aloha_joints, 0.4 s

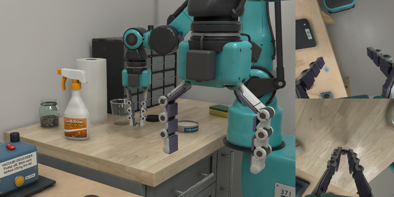R joints 77 6 136 -1 90 -101, 108 -534 63, -1 0 -100, -39 92 0, 19. L joints -19 33 99 0 90 19, 614 -27 188, 0 0 -100, 0 100 0, 116. Torso joints 166. Camera 1080 199 377, -80 -57 -20, -58 81 0
[-0.338, 0.581, 1.734, -0.001, 1.570, 0.338, 1.00, 1.351, 0.100, 2.373, -0.012, 1.570, -1.755, 0.16, 0.166]

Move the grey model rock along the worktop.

[-0.338, 0.580, 1.734, -0.001, 1.571, 0.338, 1.00, 1.037, 0.033, 2.396, 0.003, 1.573, -1.091, 0.09, 0.166]
